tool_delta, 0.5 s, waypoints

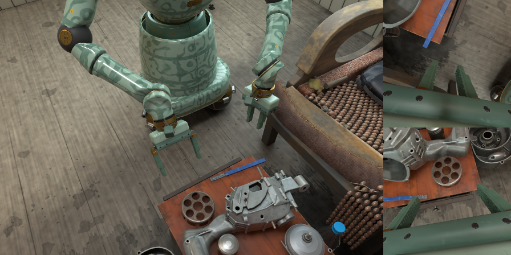R -54 764 462, 29 80 -52, -87 -1 -49, 110. L 193 775 627, -7 98 -18, -63 10 77, 35. Camera 907, -2 79 62, 100 3 0

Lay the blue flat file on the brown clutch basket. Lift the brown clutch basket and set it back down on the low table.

R538511541500518500500 L508431521510502538500
